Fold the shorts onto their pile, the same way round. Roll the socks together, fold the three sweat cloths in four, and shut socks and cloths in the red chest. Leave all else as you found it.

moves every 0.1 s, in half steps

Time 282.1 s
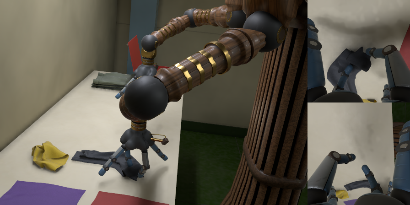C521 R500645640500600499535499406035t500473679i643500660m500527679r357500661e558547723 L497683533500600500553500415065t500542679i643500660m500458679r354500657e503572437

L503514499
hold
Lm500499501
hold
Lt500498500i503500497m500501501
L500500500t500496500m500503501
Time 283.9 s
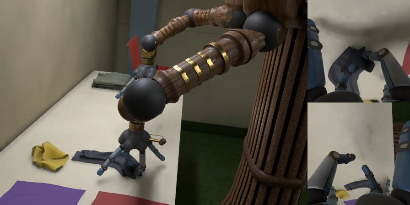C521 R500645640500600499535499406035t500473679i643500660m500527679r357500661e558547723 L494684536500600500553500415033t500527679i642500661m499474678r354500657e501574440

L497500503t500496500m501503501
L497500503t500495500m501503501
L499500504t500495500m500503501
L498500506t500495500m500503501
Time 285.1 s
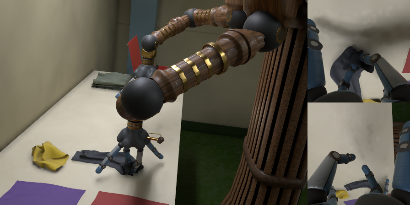C521 R500645640500600499535499406035t500473679i643500660m500527679r357500661e558547723 L493684539500600500553500415006t500513681i642500661m500488679r354500657e500574443

Lt500488494i501500499m500513493r504500504
Lt500479488i498500502m500524485r508500506
Lt500474483i494500505m500531478
Li493500506r508500506
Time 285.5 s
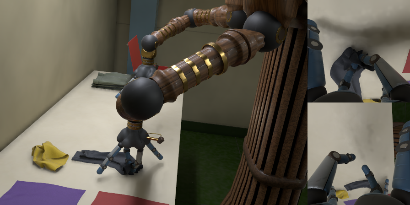C521 R500645640500600499535499406035t500473679i643500660m500527679r357500661e558547723 L493684539500600500553500415003t500512681i640500663m500490678r361500663e500575443

Li492500506r508500506
Li493500505r508500505
L499494502494500498500i495500504r508500505
L495482507485498490500i496500503r508500505
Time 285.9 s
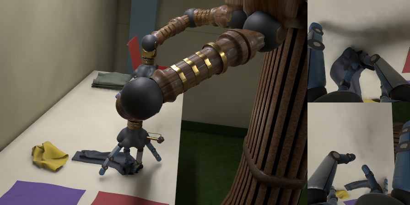C521 R500645640500600499535500406035t500473679i643500660m500527679r357500661e558547723 L493684539501600498553498415002t500512680i631500669m500490678r370500669e499574444

L492474510478494485500r508500505
L491472512476494484500r508500505e456480569
L491476513476492484500r509500504
L489484517477490482500r508500504
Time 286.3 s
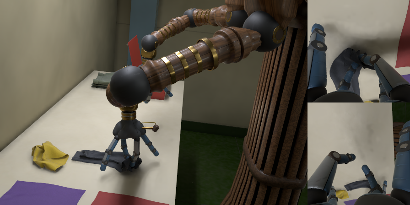C521 R500645640500600499535500406035t500473679i643500660m500527679r357500661e558547723 L491678541513598482556478420002t500512681i629500671m500491678r379500674e490571457

L489490517475488482500
L486490514475486482500
L486490514476486480500
L485490516477486481500
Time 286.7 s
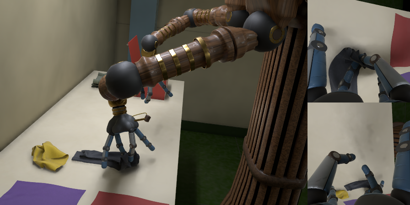C521 R500645640500600499535500406035t500473679i643500660m500527679r357500661e558547723 L488676544530590467558455432002t500513681i629500671m500491677r384500677e486572473

L485496516479486483500
L485504516481484482500
L483510517483482483500
L481512516485482483500m499528480
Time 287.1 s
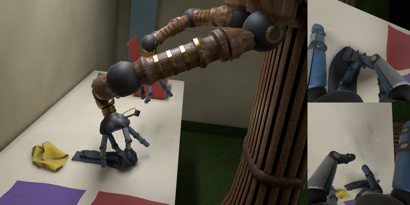C521 R500645640500600499535500406035t500473679i643500660m500527679r357500661e558547723 L485676548547578459558438448002t500513681i629500671m501491677r384500677e485576488

L483512517485482483500
L483512515485482483500
L489508511488488487500
L497502503
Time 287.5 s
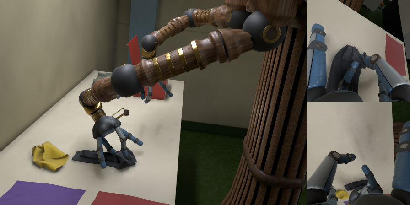C521 R500645640500600499535500406035t500473679i643500660m500527679r357500661e558547723 L481678552562567458555426462002t500513681i629500671m501492677r384500677e487582502

hold
hold
hold
hold
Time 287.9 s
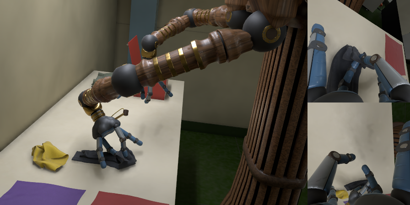C521 R500645640500600499535500406035t500473679i643500660m500527679r357500661e558547723 L481678552561567458555426462002t500513681i629500671m501492677r384500677e487581503

hold
hold
hold
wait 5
L500492500e496492509
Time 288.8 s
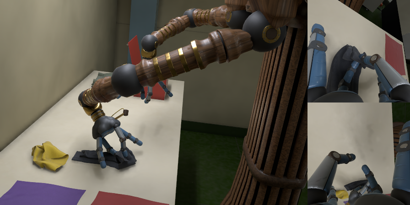C521 R500645640500600499535499406035t500473679i643500660m500527679r357500661e558547723 L481678552561567458555426462002t500513681i629500671m501492677r384500677e486581503

L497486501t500480487i503500498m499520486r494500497
L497482501503498503500t500496494i510500493m499503496r483500491
L497482503505498508500t500512500m499487501r476500485
L484474509512500518500t500513499i514500488m499483502r479500486
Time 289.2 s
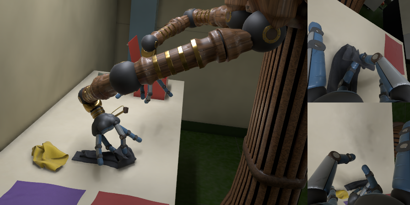C521 R500645640500600499535499406035t500473679i643500660m500527679r357500661e558547723 L480675553559570460558428461006t500516679i635500667m501490676r370500670e485578500

L475466516517500524500t500511499i511500490m499482503r484500488
L480474512511500515500t500504499i510500491m500490502
L494492504505500504500t500500499i507500494m500497501r495500496
Lt500499500
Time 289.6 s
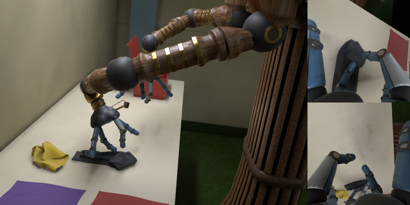C521 R500645640500600499535499406035t500473679i643500660m500527679r357500661e558547723 L476671556551579465565438456033t500526679i642500662m500474679r355500658e483574494

Li503500497
L503498497t500499500i503500497m500501500
hold
L503498497501500503500t500503500i505500496m500498500
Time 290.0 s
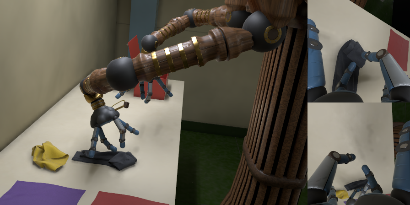C521 R500645640500600499535499406035t500473679i643500660m500527679r357500661e558547723 L476671556551579465565438456030t500525679i642500661m500475679r354500658e483574494

L507488494505498508500t500509500m500492500
L512478492509494516500t500509500m500491500e497478447
L515472489512494520500i501500499e499476435
L520472488514494520500m500496500e503478432
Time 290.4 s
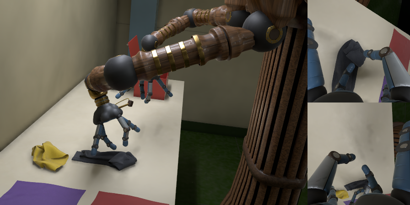C521 R500645640500600499535499406035t500473679i643500660m500527679r357500661e558547723 L478667555543586471573448455047t500534679i647500657m500467679r354500658e483570483

L517472489514494520500t500501500
L517474489514494518500
L515484489514494518500
L516498487514494520500
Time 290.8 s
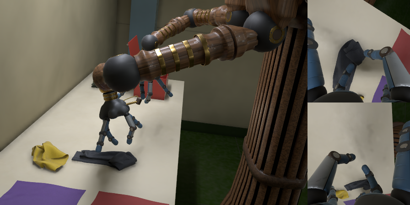C521 R500645640500600499535499406035t500473679i643500660m500527679r357500661e558547723 L480663553530594482582466453049t500535679i646500657m500465679r354500658e485566468

L516506487511496521500
L516508487511496521500
L516508487514496520500
L517508485514496520500e520502454
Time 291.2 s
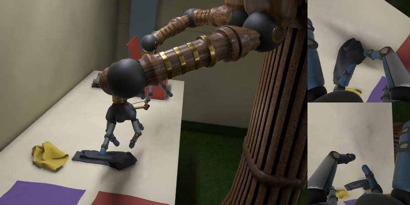C521 R500645640500600499535499406035t500473679i643500660m500527679r357500661e558547723 L483665551514599492587484454049t500535679i646500657m500465679r354500658e489567457

L517506485511496521500
L516506487511496521500
L511504494508496514500
hold
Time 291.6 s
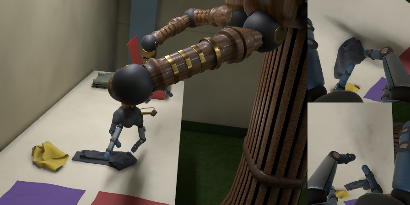C521 R500645640500600499535499406035t500473679i643500660m500527679r357500661e558547723 L485666549500600499590500456049t500535679i646500657m500465679r354500658e493568449

hold
hold
L503522499503514503500t500499500m500502500
L507546498504526506500t500494498i497500503m500509497r503500502
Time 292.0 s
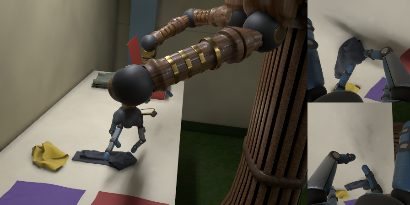C521 R500645640500600499535499406035t500473679i643500660m500527679r357500661e558547723 L485668549499600500588501453049t500535679i646500657m500466679r354500658e493569449

L507554498504530506500t500498499i499500501m500503499r501500500
L504550500504528506500t500493497i497500503m500510496r504500503e501510509
L504540500503516503500t500502502i501500499m500497502r498500498
L504528500t500502502m500496502
